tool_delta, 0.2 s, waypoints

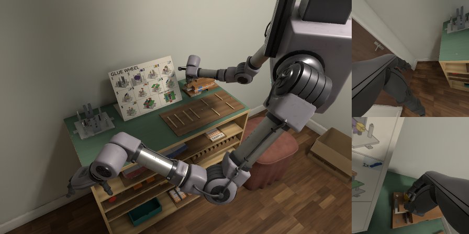R 88 854 1362, 0 100 0, -4 0 100, 9, tips 15 33 124, 21 57 125, 5 56 126, -11 51 122, -29 52 109. L -271 697 438, 0 100 0, 96 0 -26, 96, tips 15 12 123, 26 -105 124, 5 -106 125, -16 -106 122, -40 -102 103. Base. Camera 954, 0 65 76, 100 -1 0

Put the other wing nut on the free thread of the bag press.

R500500506500500500491t500511496i499494498m500497498r500501500l500501500 L500500500 B500500500
